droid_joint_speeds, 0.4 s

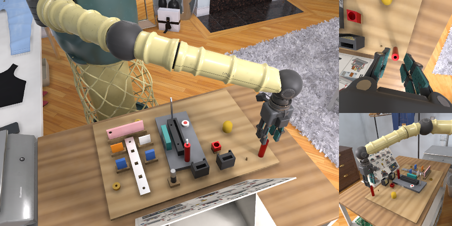R joints 98 -9 62 44 -62 -77 -114, 921 209 137, 0 0 -100, 32 95 0, 38. Torso joints 655. Base. Camera 1250 -379 894, -59 35 -73, 55 84 -4

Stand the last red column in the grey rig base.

[-0.04, 0.00, -0.03, 0.01, -0.01, 0.06, 0.02, 0.66, 0.000, 0.000, 0.000, 0.000]
